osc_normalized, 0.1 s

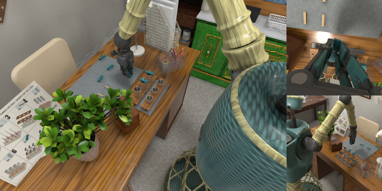R 636 -322 178, 0 -1 -100, -34 -94 1, 15. Base. Camera 296 335 942, 21 -56 -80, -95 -32 -3

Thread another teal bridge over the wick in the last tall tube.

[-0.116, 0.078, 0.019, 0.000, 0.001, 0.052, 1.00, 0.000, 0.000, 0.000]
